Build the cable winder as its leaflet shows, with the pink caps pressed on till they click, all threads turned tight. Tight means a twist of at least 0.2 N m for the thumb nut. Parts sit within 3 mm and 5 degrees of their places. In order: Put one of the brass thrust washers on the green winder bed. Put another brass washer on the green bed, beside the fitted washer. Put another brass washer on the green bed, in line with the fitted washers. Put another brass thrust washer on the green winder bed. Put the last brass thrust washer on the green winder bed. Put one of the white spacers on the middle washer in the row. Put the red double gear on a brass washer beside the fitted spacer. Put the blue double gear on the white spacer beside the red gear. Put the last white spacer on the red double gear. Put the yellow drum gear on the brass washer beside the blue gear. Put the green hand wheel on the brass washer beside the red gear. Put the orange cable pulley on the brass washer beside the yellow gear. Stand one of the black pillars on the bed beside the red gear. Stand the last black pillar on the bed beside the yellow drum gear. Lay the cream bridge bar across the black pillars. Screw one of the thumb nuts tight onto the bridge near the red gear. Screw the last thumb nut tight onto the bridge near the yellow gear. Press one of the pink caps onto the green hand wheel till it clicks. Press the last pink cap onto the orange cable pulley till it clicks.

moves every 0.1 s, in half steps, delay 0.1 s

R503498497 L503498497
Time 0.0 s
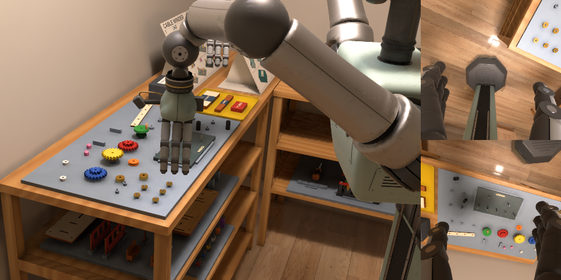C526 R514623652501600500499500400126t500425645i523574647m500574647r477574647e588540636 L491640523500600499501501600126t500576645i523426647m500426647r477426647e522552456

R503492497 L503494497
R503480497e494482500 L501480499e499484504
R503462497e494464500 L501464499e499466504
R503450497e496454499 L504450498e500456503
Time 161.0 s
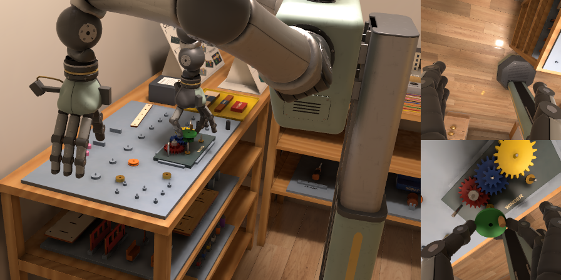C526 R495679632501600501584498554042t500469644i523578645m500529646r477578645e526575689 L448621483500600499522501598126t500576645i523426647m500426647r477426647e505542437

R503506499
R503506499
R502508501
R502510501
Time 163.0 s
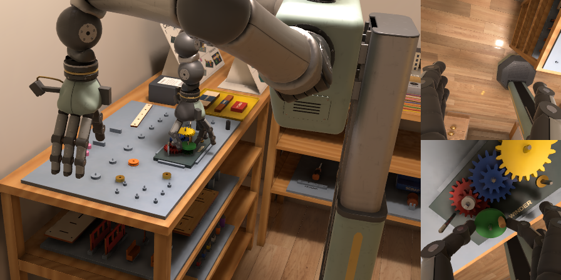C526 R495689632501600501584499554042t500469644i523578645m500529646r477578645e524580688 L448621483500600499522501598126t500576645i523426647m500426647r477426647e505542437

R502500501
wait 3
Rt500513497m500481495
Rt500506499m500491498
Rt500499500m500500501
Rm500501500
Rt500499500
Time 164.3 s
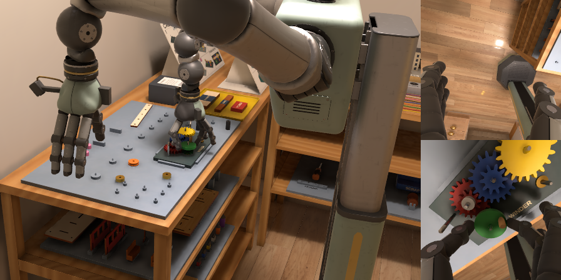C526 R495689632501600501584498554047t500466644i523578645m500531646r477578645e524581688 L448621483500600499522501598126t500576645i523426647m500426647r477426647e505542437

Rt500494500i500516491r500514492
Ri500515491m500504500r500516490
Ri500513491r500512491
Ri500509493r500510492
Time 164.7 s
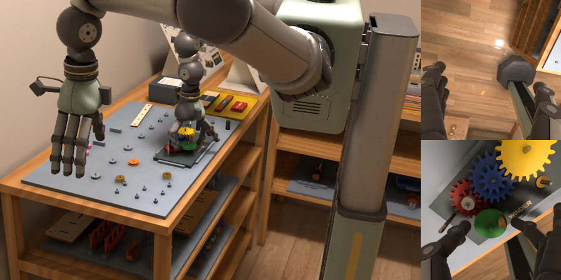C526 R495689632501600501584498554061t500460644i523596635m500538646r477596635e524581688 L448621483500600499522501598126t500576645i523426647m500426647r477426647e505542437

R503494499i500506495r500506495
R503490499
R502474501i500502498r500502498
R502458501
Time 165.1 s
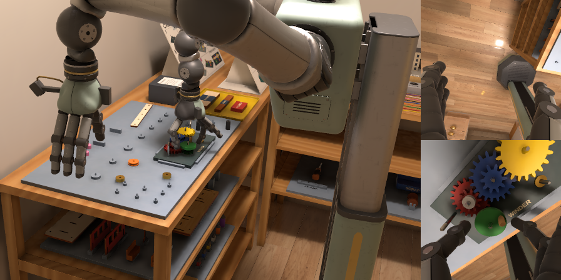C526 R495688632501600501584498554061t500460644i523602630m500538646r477602630e525580688 L448621483500600499522501598126t500576645i523426647m500426647r477426647e505542437

R503454499
R503458499i500502498
R502472501r500501500
R502486501
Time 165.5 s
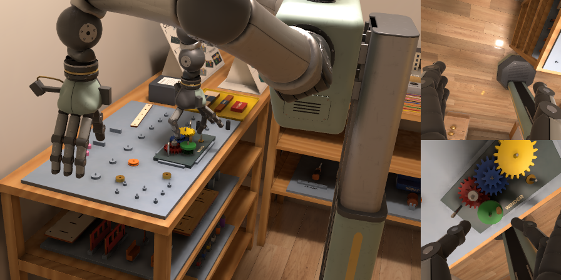C526 R495678632501600501584499554061t500460644i523600631m500538646r477602629e527575689 L448621483500600499522501598126t500576645i523426647m500426647r477426647e505542437

hold
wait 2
Rt500497501m500503501
Rt500487504m500513503
Rt500475503m500525502
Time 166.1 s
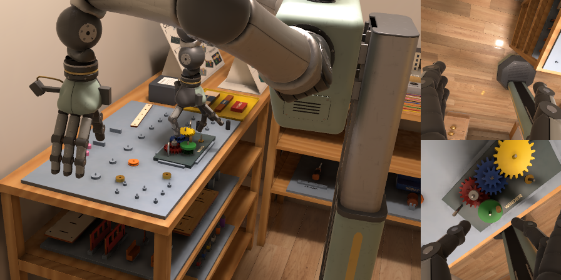C526 R495678632501600501584498554063t500459645i523600631m500540647r477603629e527575689 L448621483500600499522501598126t500576645i523426647m500426647r477426647e505542437

Rt500471501m500531500
Rt500474498m500524498
Rt500484497
hold
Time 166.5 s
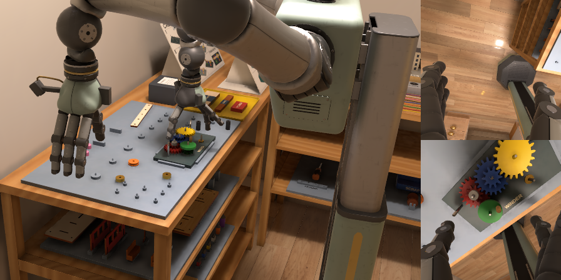C526 R495678632501600501584498554126t500428647i523601631m500572647r477603629e527575689 L448621483500600499522501598126t500576645i523426647m500426647r477426647e505542437

Rm500502499
Ri500502498m500500499
R501494498t500503499m500496499
R498486499500498500500t500507500m500493500
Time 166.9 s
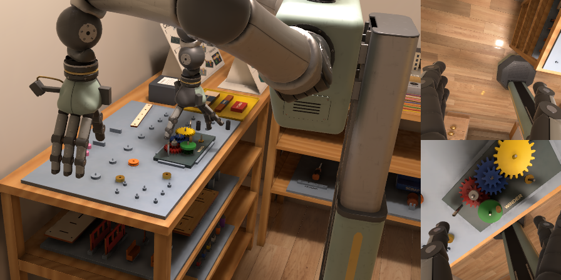C526 R495677632501600501584498554126t500426645i523600631m500572647r477603629e527575689 L448621483500600499522501598126t500576645i523426647m500426647r477426647e505542437

R490486497500494500500t500510499m500491500
R482490492500490500500t500510499m500490500
R470494487500484500500t500509499m500489500
R459496483500478500500t500508500m500489500
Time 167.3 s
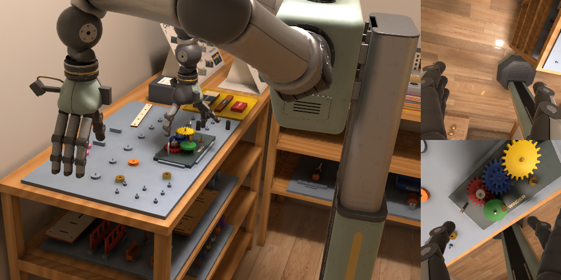C526 R491675630501600501580498561105t500437645i523600632m500560647r477603629e524573687 L448621483500600499522501598126t500576645i523426647m500426647r477426647e505542437

R452498479500476500500t500506500m500489500
R449498480500474500500t500506500m500488500e458490464
R449498480499474502500t500507500m500488498
R449498480499474502500t500507500m500488493
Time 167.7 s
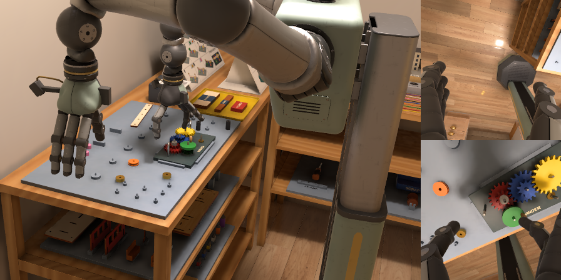C526 R481675626502600501568498573088t500443645i523600632m500549647r477603629e518572682 L448621483500600499522501598126t500576645i523426647m500426647r477426647e505542437

R451498481500474500500t500508500m500489489
R451498481502474501500t500509499m500489486
R449498480501474503500t500509497m500491490
R449498480499474502500t500509493m500497494
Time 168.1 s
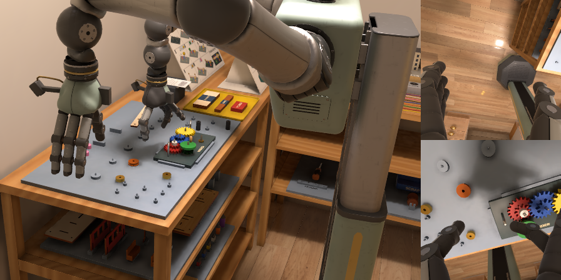C526 R470675622501600502553498585064t500451645i523600632m500533634r477603629e510571675 L448621483500600499522501598126t500576645i523426647m500426647r477426647e505542437

R453498482500476500500t500509490m500497498
R456500484500476500500t500510487
R464500486499480502500t500510489
R474500489499486502500t500506498m500497499
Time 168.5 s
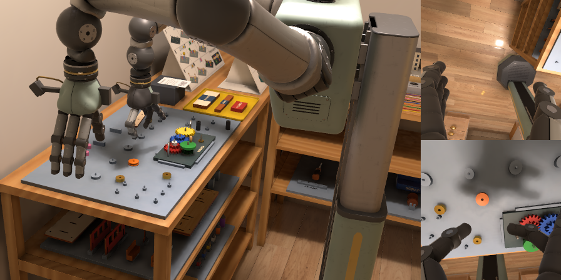C526 R459675618501600502536498593048t500464634i523600632m500530631r477603629e504571667 L448621483500600499522501598126t500576645i523426647m500426647r477426647e505542437

R486506496t500495504m500499500
R496518500502496501500t500497501
R500534500t500502497
R502548501500500500500t500504496
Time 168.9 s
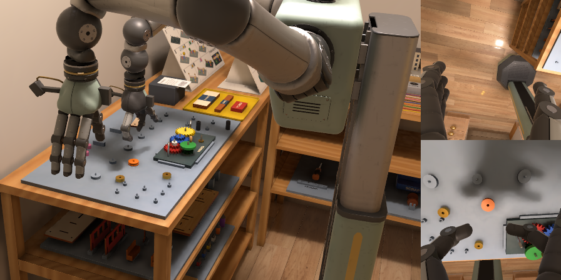C526 R456678616500600502531498595046t500464633i523600632m500528631r477603629e501572664 L448621483500600499522501598126t500576645i523426647m500426647r477426647e505542437

R503558502t500504498i500502499m500495498r500499501
R501558503t500501499i500503497m500501500r500499500
R502552501t500499500i500502498m500499500
R503544502t500503498i500498501m500496498r500498502e490524490
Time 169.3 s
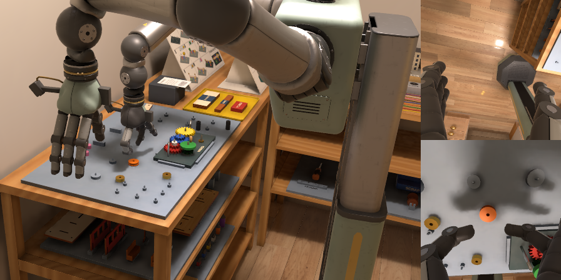C526 R456692616501600502531498595042t500468630i523602630m500527630r477600631e499581661 L448621483500600499522501598126t500576645i523426647m500426647r477426647e505542437

R503530502t500501499i500501499m500502500r500502498
R502514501r500503498
R502504501r500504496
Rm500502501
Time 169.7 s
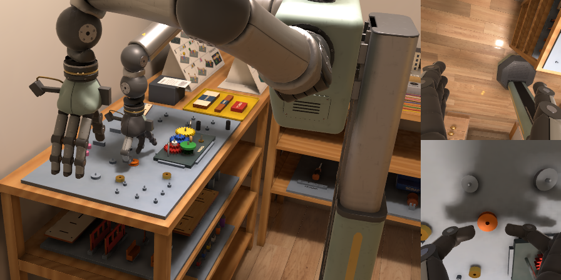C526 R456696616501600502531498595042t500469629i523602629m500528630r477600631e498583660 L448621483500600499522501598126t500576645i523426647m500426647r477426647e505542437

R503500502r500502498
hold
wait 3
R501500498
R501502498
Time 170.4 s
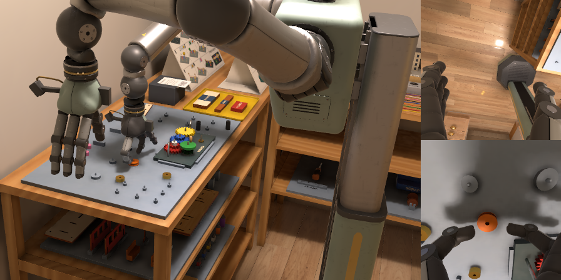C526 R456696616501600502531498595042t500469629i523602629m500529631r477602629e498583660 L448621483500600499522501598126t500576645i523426647m500426647r477426647e505542437

R501504498
R500504500
R500504500
R502506501
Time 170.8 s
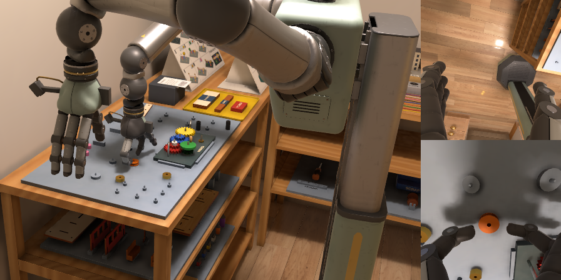C526 R456697616501600502531498595042t500469629i523602629m500529631r477602629e498584660 L448621483500600499522501598126t500576645i523426647m500426647r477426647e505542437

R502508501
R502508501
R502506501
R502506501
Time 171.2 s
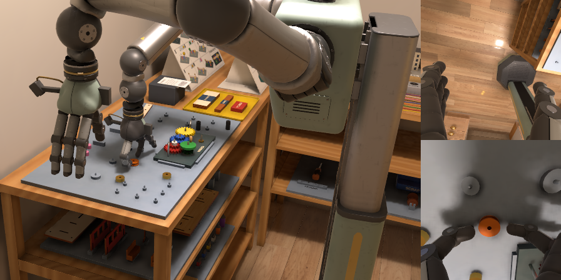C526 R455700616501600502531498595042t500469629i523602629m500529631r477602629e498585659 L448621483500600499522501598126t500576645i523426647m500426647r477426647e505542437

R502508501
R503508499
R502508501
R503506502
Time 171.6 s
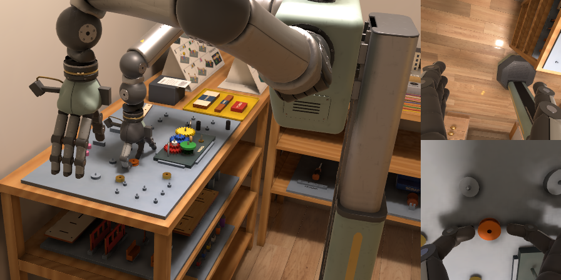C526 R455701616501600502531498595042t500469629i523602629m500529631r477602629e498586658 L448621483500600499522501598126t500576645i523426647m500426647r477426647e505542437

R502498501t500500501
hold
hold
hold
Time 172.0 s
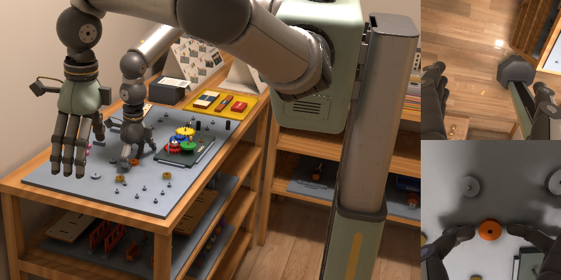C526 R455701615501600502531498595042t500469629i523602629m500529630r477602629e497586658 L448621483500600499522501598126t500576645i523426647m500426647r477426647e505542437

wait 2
R502500504t500503500m500498500
Rt500505500m500495500
R504500505t500505500
Rt500504500m500495500
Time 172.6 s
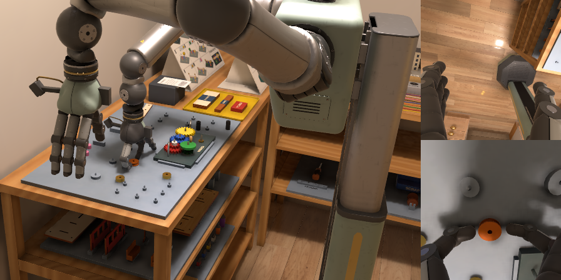C526 R455701616501600502531498595039t500471629i523602629m500528630r477602629e498586659 L448621483500600499522501598126t500576645i523426647m500426647r477426647e505542437

Rt500503500m500495500
Rt500503500m500495500
Rm500495500
Rt500499500m500499500
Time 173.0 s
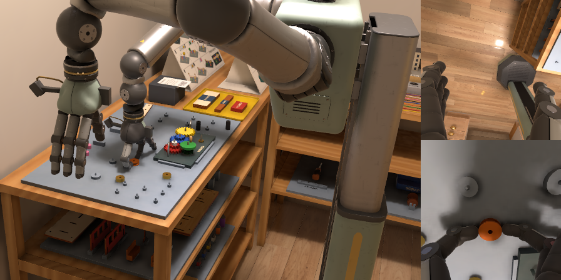C526 R456701616501600502531498595029t500474629i523602629m500521631r477602629e498586659 L448621483500600499522501598126t500576645i523426647m500426647r477426647e505542437

Rt500501499i500498502m500497498r500498502
Rt500503498i500494505m500494496r500494505
Rt500504498m500492496
Ri500494505m500493497r500494505
Rt500504499i500494505m500495499r500494505
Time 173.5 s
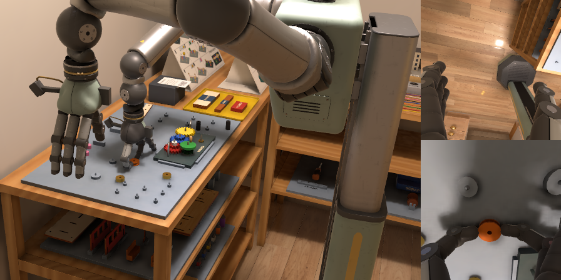C526 R456701616501600502531498595027t500475628i523598633m500520629r477598633e498586659 L448621483500600499522501598126t500576645i523426647m500426647r477426647e505542437

Ri500494505r500494505
Ri500494505r500494505
Ri500494505m500494498r500494505
R503498499t500504498i500493505m500493497r500493505
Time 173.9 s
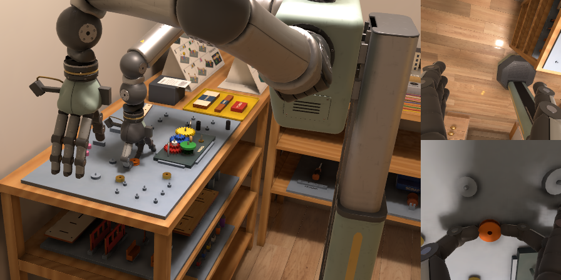C526 R456701616501600503531497595027t500475628i523596635m500520630r477596635e498586658 L448621483500600499522501598126t500576645i523426647m500426647r477426647e505542437

R501494498t500505498m500492497
R501486498t500506498m500492497
R503466499i500495503m500492497r500495503
R507446504t500504499i500496503m500493498r500496503
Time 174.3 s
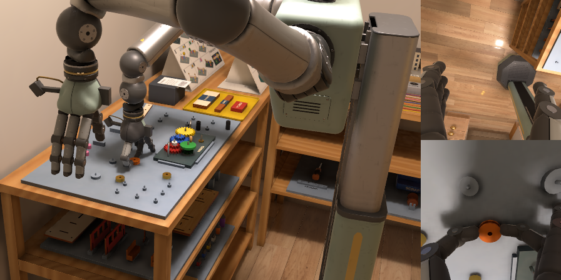C526 R456699616501600502531497595026t500476628i523590639m500519630r477590639e498584659 L448621483500600499522501598126t500576645i523426647m500426647r477426647e505542437

R515432511499498502500t500502500m500495499
R527428520500496500500i500499500m500496499r500499500
R547428534498494499500i500504497r500504497
R563436548498490499500
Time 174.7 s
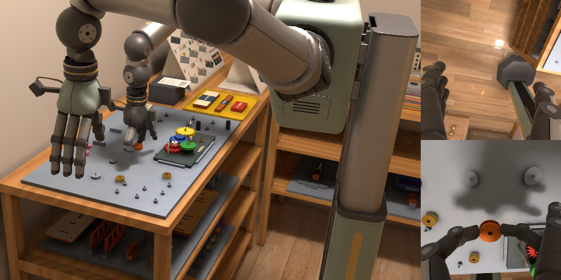C526 R458686618500600502530498595026t500476629i523587641m500520631r477587641e501577664 L448621483500600500522501598126t500576645i523426647m500426647r477426647e505542437

R576454560500488500500t500503499i500501499m500495498r500500499
R585472565500486500500t500504499i500497502m500494497r500497502
R587488566500486500500i500495503m500493497r500495503
R587498566501486498500t500503499i500496502m500495498r500494503e576494560
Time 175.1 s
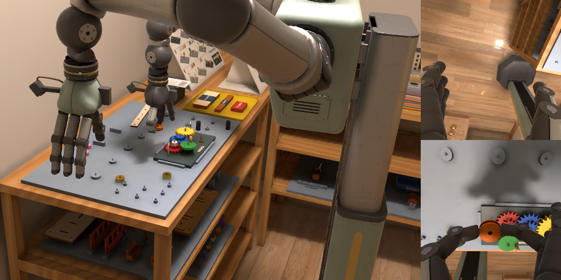C526 R473676630499600502521498598026t500476629i523589639m500520631r477589640e515570680 L448621483500600500522501598126t500576645i523426647m500426647r477426647e505542437

R588502567501486498500t500502499i500499500m500496498r500498501e583498557
R588504564498486499500e593504556
R582514561500488500500r500503498e590516548
R575526557501488498500e588536544
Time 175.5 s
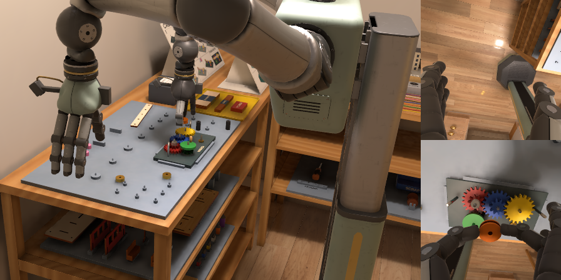C526 R492676644499600502511499599027t500476629i523586641m500520631r477585642e534569693 L448621483500600500522501598126t500576645i523426647m500426647r477426647e505542437

R559538546501490498500e570546531
R543548534501494498500
R522546517i500501500r500501500
R510538506500498500500e507530504
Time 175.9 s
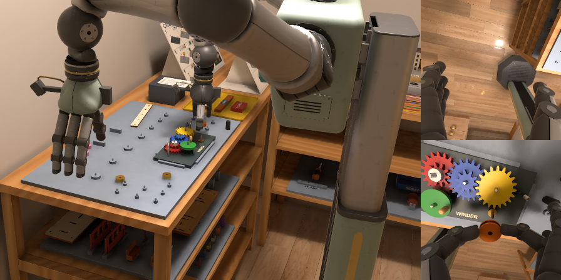C526 R505684655500600502504498600027t500475629i523587640m500520631r477587640e550578700 L448621483500600499522501598126t500576645i523426647m500426647r477426647e505542437

R504524500r500501500
R504510500
R500502500
Ri500501499
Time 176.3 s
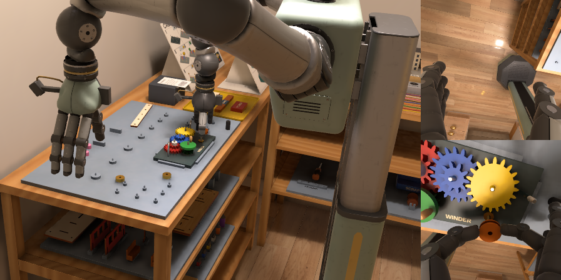C526 R506690655500600502503498600027t500475629i523588640m500520631r477588640e551582700 L448621483500600499522501598126t500576645i523426647m500426647r477426647e505542437

hold
hold
hold
R498500499
R495502497
